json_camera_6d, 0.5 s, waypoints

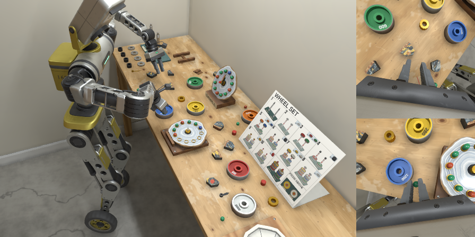R -74 -38 1553, 31 45 84, 71 48 -52, 14. L -103 -276 1775, 30 89 35, -65 46 -61, 25. Base. Camera 1088, 2 -75 -66
{"right": {"position": [-0.074, -0.038, 1.553], "rotation": [0.633, -0.756, 0.168, 0.710, 0.480, -0.516], "gripper": 0.014}, "left": {"position": [-0.103, -0.276, 1.775], "rotation": [0.701, 0.042, -0.712, -0.646, 0.461, -0.608], "gripper": 0.025}, "base": [0.000, 0.000, 0.000]}

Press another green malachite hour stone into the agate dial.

{"right": {"position": [-0.010, 0.034, 1.446], "rotation": [0.749, -0.659, 0.065, 0.550, 0.564, -0.615], "gripper": 0.000}, "left": {"position": [-0.206, -0.241, 1.794], "rotation": [0.381, 0.080, -0.921, -0.900, 0.260, -0.350], "gripper": 0.025}, "base": [0.000, 0.000, 0.000]}
